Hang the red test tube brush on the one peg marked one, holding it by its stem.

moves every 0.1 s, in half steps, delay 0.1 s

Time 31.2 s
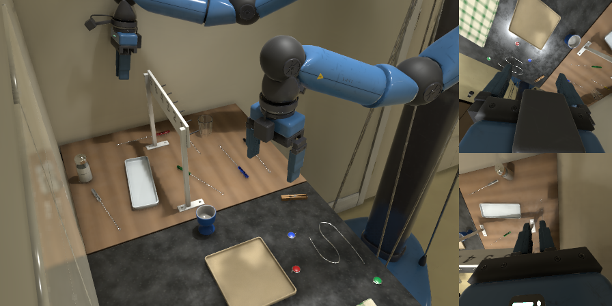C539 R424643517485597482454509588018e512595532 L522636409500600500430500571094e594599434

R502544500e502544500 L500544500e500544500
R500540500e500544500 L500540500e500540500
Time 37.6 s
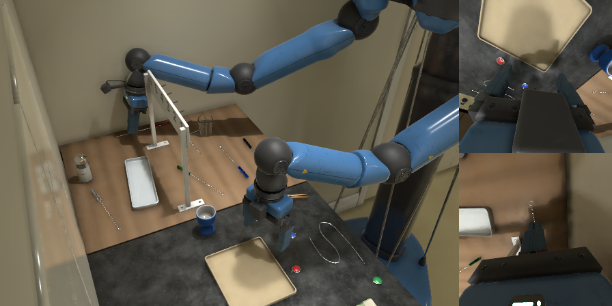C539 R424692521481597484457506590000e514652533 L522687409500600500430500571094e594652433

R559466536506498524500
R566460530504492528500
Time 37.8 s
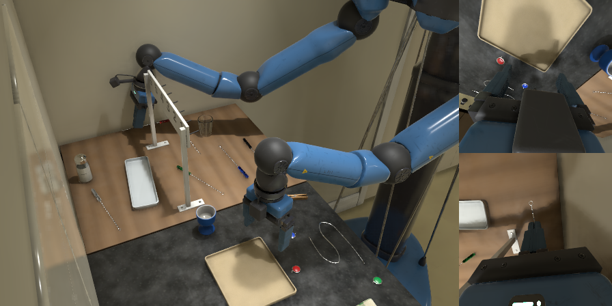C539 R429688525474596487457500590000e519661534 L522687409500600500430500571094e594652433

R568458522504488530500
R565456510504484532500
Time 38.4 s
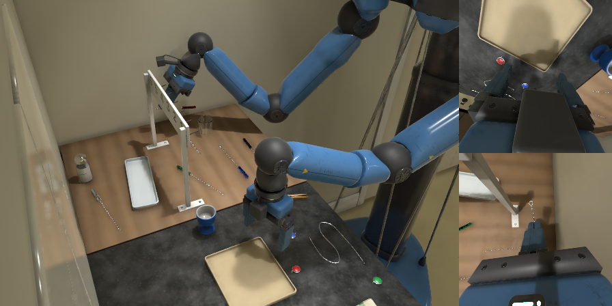C539 R450674529445582485447479582000e541681537 L522687409500600500430500571094e594652433

R548462475510480527500
R548462469510480527500
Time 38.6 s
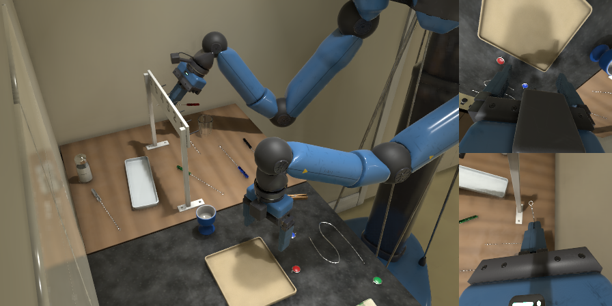C539 R456670527437576483443470577000e547684536 L522687409500600500430500571094e594652433

R548464463508478530500
R549466455506478530500
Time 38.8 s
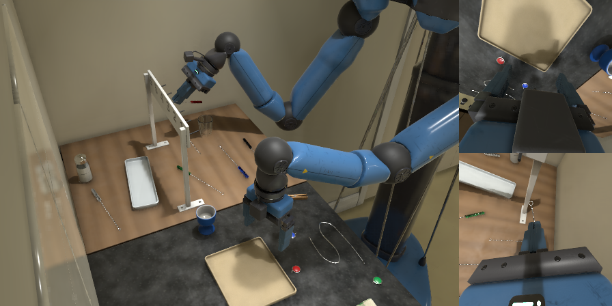C539 R461666524430569481442461571000e552687535 L522687409500600500430500571094e594652433

R550468443502478530500
R551470430496478530500
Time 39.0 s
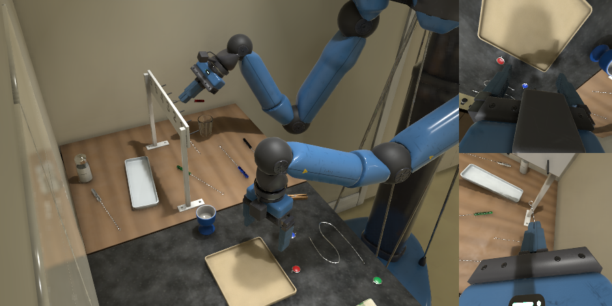C539 R466662519425562477441452565000e558690534 L522687409500600500430500571094e594652433

R551474420488478527500
R548478413482480523500
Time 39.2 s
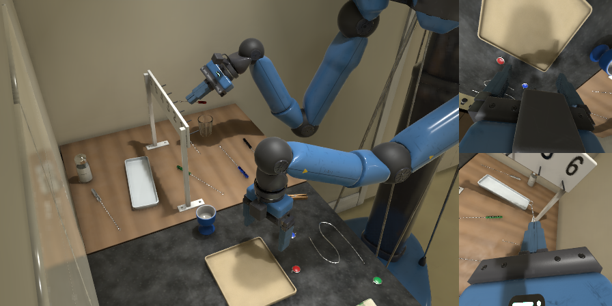C539 R472659511420552470442446561000e566693533 L522687409500600500430500571094e594652433

R542484409475482520500
R536488411471482516500
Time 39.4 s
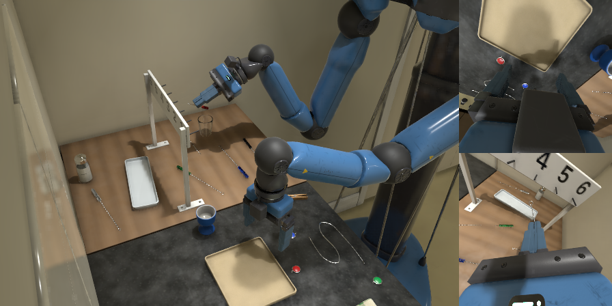C539 R478656502419543460442445560000e574694533 L522687409500600500430500571094e594652433

R532492416467484510500
R527494420464486506500
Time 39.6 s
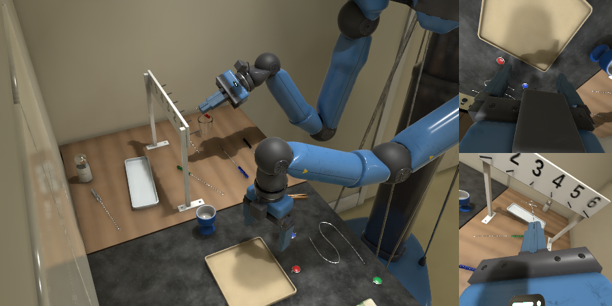C539 R482655492419533451441447562000e580696533 L522687409500600500430500571094e594652433

R521496426464488504500
R518498433464490504500
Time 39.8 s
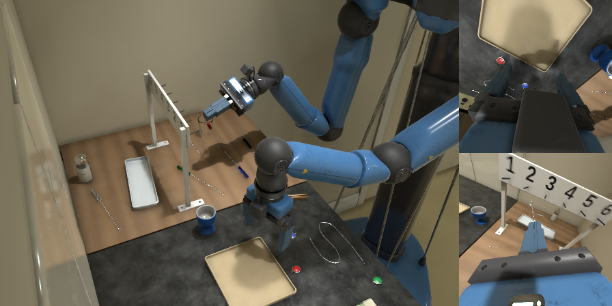C539 R485654483421524443439454565000e585696534 L522687409500600500430500571094e594652433

R514500439462492503500
R512502443462494501500
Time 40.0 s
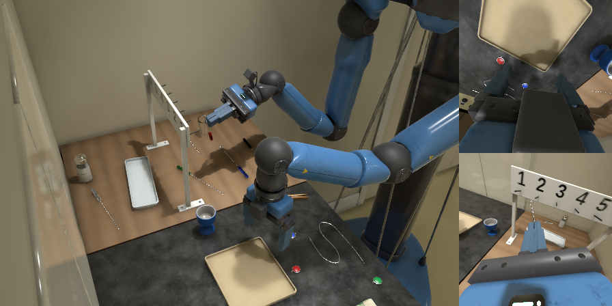C539 R487654475423515438438462568000e589696535 L522687409500600500430500571094e594652433

R511502449464494498500
R509504455464494498500
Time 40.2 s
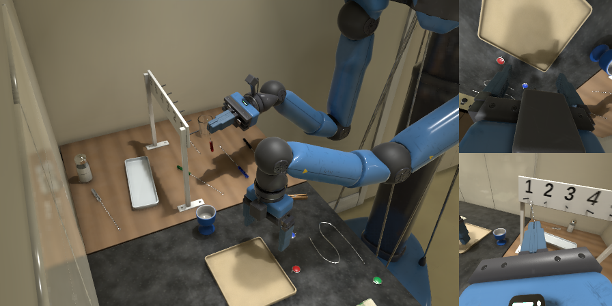C539 R488654469424505435436473572000e592696536 L522687409500600500430500571094e594652433

R506502464466496498500
R504502472468498498500
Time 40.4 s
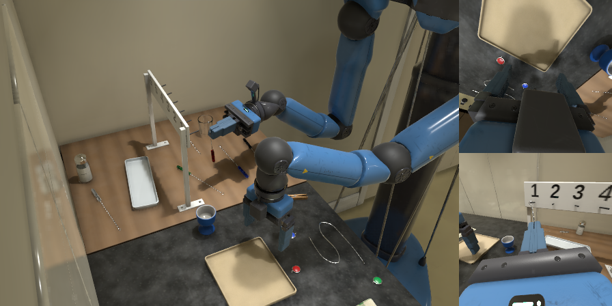C539 R489654464426497433434483573000e593696536 L522687409500600500430500571094e594652433

R503502480474498498500
R501502488482498497500
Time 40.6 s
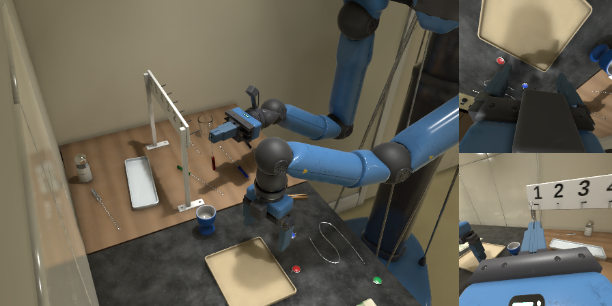C539 R489655461426489433434493574000e594696537 L522687409500600500430500571094e594652433

R495500490
R487502491498500500500
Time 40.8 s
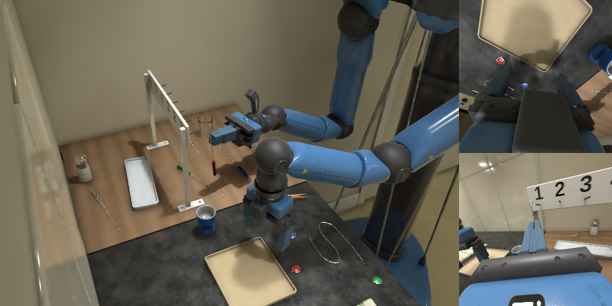C539 R489655459427485434433499574000e594696537 L522687409500600500430500571094e594652433

R488502495
hold
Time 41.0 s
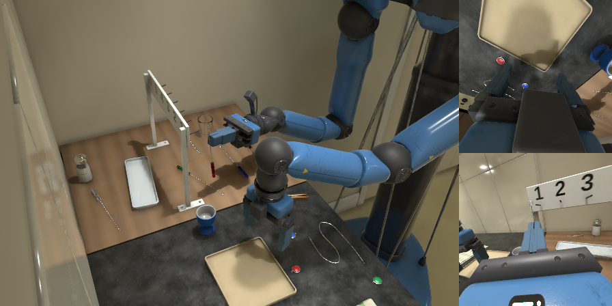C539 R488655458427484434433500574000e593696536 L522686409500600500430500571094e594652433

R500498500
hold
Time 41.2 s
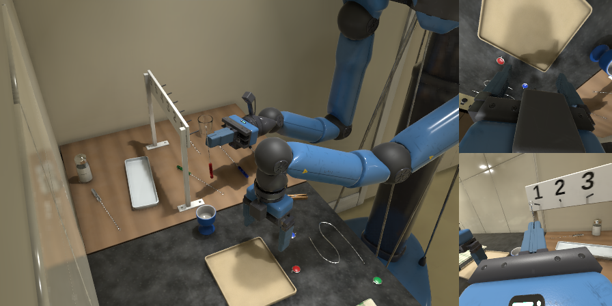C539 R487656458427484434433500574000e592696536 L522687409500600500430500571094e594652433

hold
hold
R492502497
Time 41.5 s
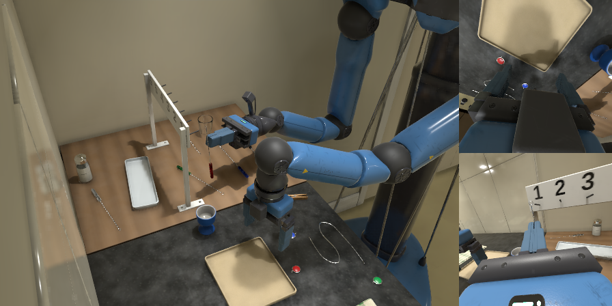C539 R487655458427484434433500574000e592696536 L522686409500600500430500571094e594652433

R486504495
R484504493
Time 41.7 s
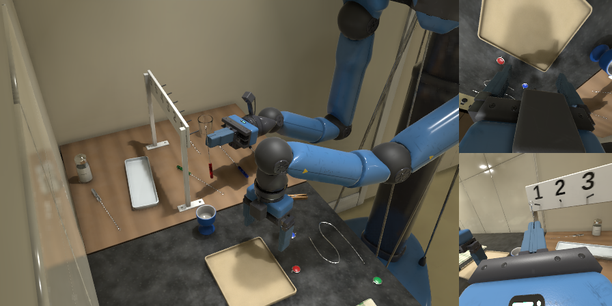C539 R487655457427484434433500574000e592696536 L522687409500600500430500571094e594652433

R485504493
R488502495
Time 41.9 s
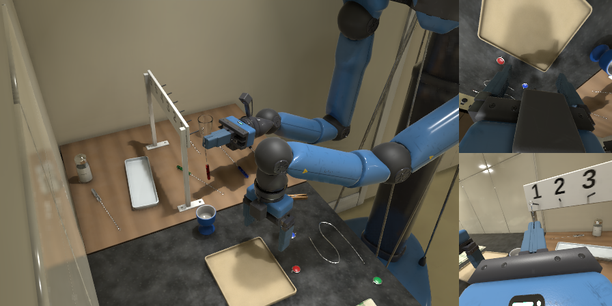C539 R485656457427484434433500574000e590696535 L522687409500600500430500571094e594652433

R488502495
R488502495
